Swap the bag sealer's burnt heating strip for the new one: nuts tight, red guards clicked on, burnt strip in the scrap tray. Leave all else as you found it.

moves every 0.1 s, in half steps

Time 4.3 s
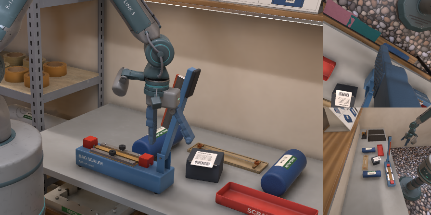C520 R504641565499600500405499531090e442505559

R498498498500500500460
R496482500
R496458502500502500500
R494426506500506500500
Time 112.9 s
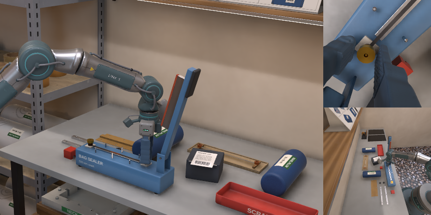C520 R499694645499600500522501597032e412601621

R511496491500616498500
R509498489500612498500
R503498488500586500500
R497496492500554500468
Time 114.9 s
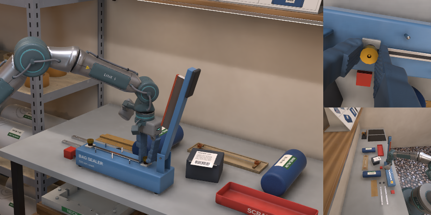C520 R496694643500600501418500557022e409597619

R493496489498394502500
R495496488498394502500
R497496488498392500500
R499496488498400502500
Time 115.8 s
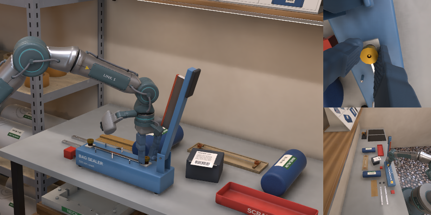C520 R496694641499600501410500456022e409597618

R496496498498500500510
hold
hold
R498498500
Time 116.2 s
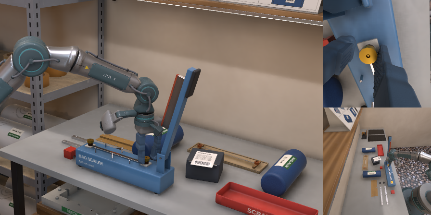C520 R495694640499600500410499456032e409597618

R498498502500508500500
R494498504500548500500
R489498507500590500500
R493496512500612500500
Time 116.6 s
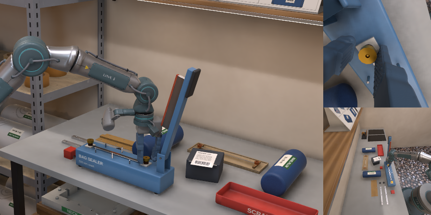C520 R495694641499600500401499487032e409597619

R499496514500616498500
R503498512500618498500
R505498512502618500500
R509496509502616500500
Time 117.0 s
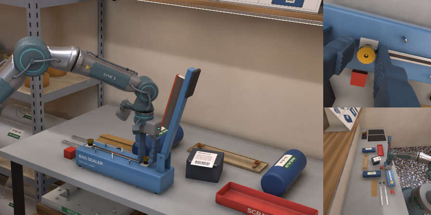C520 R495694644499600500426499567032e409598620

R512496507500616498500
R512496505500616498500
R512498501500616498500
R512498497500616500500
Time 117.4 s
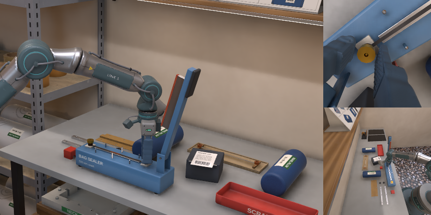C520 R498694645499600500501500600032e412600621

R512496495500616500500
R511496491500616498500
R509498489500612498500
R503496488500586498500
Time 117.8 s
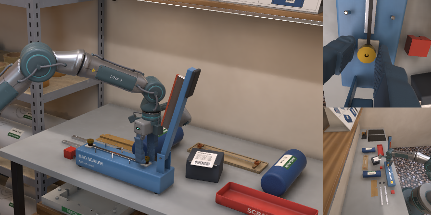C520 R501694644499600500575501566032e414602620

R499496490500556500468
R494496494498526500500
R496498498
hold
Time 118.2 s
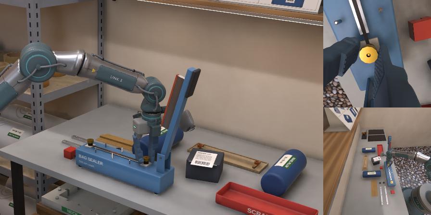C520 R501694643499600499590501544022e413601620

hold
hold
R500496502500492500500
R496496504502456500500
